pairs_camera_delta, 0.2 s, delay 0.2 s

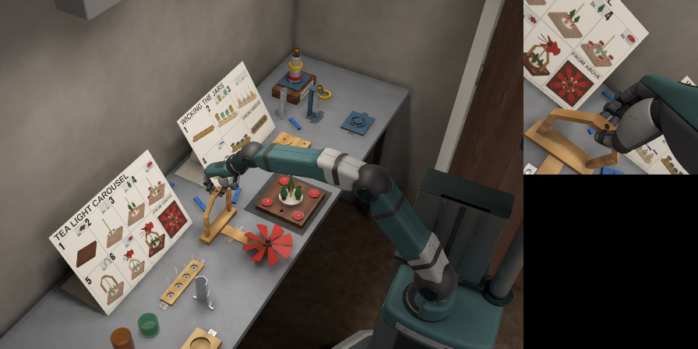R -143 52 1810, -6 70 71, -86 -40 32, 13, tips 15 31 124, 24 59 126, 6 59 125. Base. Camera 1477, 1 -72 -70

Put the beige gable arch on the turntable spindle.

position x=+22 y=-25 z=-39 grip=-13 thumb thumb_x=+2 thumb_y=+18 thumb_z=-6 index index_x=-2 index_y=-10 index_z=-4 middle middle_x=+0 middle_y=-9 middle_z=-4
